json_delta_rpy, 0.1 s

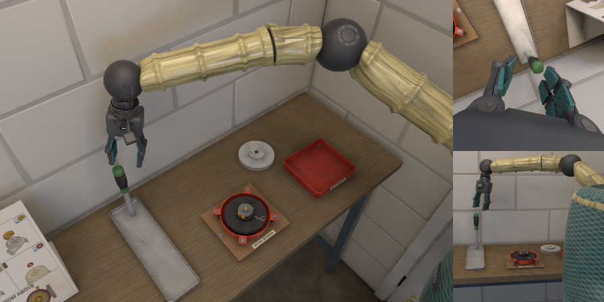R 970 25 279, 11 14 -98, 89 42 16, 56. Base. Camera 462 503 1042, 28 -59 -76, -91 -42 0

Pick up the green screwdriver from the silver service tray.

{"arm": {"position": {"x": 5.5, "y": 4.6, "z": -1.9}, "rotation": {"roll": -2.0, "pitch": 0.9, "yaw": 3.6}}}
